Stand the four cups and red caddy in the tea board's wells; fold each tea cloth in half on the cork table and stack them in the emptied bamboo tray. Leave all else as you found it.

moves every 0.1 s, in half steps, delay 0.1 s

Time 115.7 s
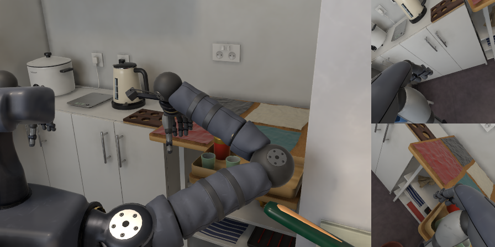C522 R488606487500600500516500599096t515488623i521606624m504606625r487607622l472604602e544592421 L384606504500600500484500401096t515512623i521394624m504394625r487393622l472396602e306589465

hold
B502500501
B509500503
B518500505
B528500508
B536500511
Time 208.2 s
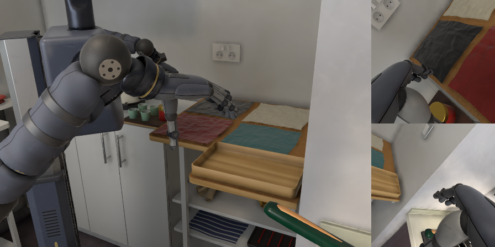C522 R505560402530594517582466546096t515488623i521606624m504606625r487607622l472604602e416578375 L480607617500600500421500439096t515512623i521394624m504394625r487393622l472396602e385543628

R506500504500498500500 L504500498500502500500 B500500506
R504500506 L506500498 B500500507
R504500504 L508500496500502500500 B500500508
R504500504 L510500495500502500500 B500500509
R504500504500498500500 L512500493500504500500 B500500511
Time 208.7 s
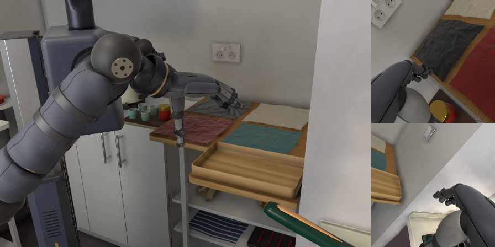C522 R509560405529594518581466548096t515488623i521606624m504606625r487607622l472604602e420577375 L479607618500600500422500438096t515512623i521394624m504394625r487393622l472396602e383544628

R504500504 L516500493 B500500512
R504500504500498500500 L518500491500504500500 B500500514
R504500504 L521500489500504500500 B500500515
R504500504 L521500489500506500500 B500500516
L525500489500506500500 B500500516
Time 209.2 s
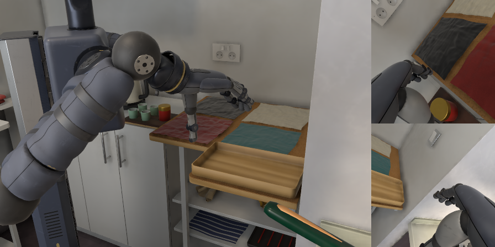C522 R514560412528594520577466554096t515488623i521606624m504606625r487607622l472604602e427577374 L477607619500600500422500437096t515512623i521394624m504394625r487393622l472396602e381546629

R502500502500498500500 L527500487500506500500 B500500518
R504500502 L529500483500506500500 B500500519
R504500504 L531500484500508500500 B500500520
R504500504 L533500486500508500500 B500500520
L533500484500508500500 B500500522
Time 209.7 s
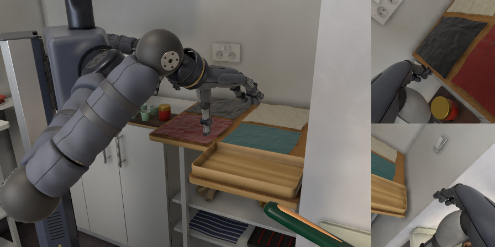C522 R521560420526594522572466560096t515488623i521606624m504606625r487607622l472604602e437576375 L476607620500600500423500437096t515512623i521394624m504394625r487393622l472396602e381549630

R502498502 L535500482500508500500 B500500523
R502498502500498500500 L537500482500508498500 B500500523
R502500502 L539500482500508498500 B500500523
L539500480500510500500 B500500523
R500500502 L539500478500510500500 B500500524
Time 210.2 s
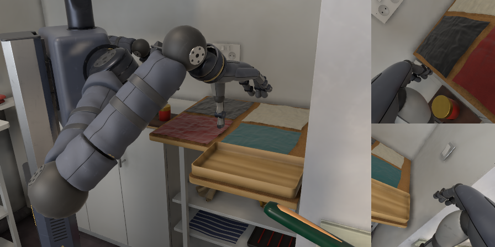C522 R527560430524594524566466567096t515488623i521606624m504606625r487607622l472604602e448576377 L476607620500600500423500436096t515512623i521394624m504394625r487393622l472396602e379553630

R500500502 L539500478500508500500e545504512 B500500525
L541500480500508500500 B500500525
L541498480500510500500 B500500524
L541500478500510500500 B500500524
R500500500 L543500478500510500500 B500500525
